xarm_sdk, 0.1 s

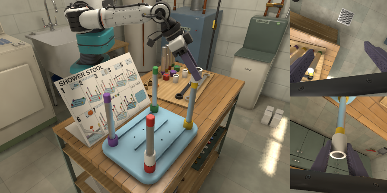R 648 -539 295, 56 -3 -82, 5 100 0, 36. L 420 308 340, 0 0 -100, 0 100 0, 128. Base. Camera 552 -1199 618, -13 82 -55, 99 15 0
right.set_servo_cartesian([647.6, -538.7, 295.4, 179.8, 34.4, 177.1])
right.set_gripper_position(241)
left.set_servo_cartesian([420.2, 307.8, 340.3, -180.0, 0.0, -179.9])
left.set_gripper_position(850)
base.move(0.0, 0.0, 0.0)

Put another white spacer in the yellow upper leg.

right.set_servo_cartesian([647.6, -538.7, 280.4, 179.7, 34.4, 177.0])
right.set_gripper_position(0)
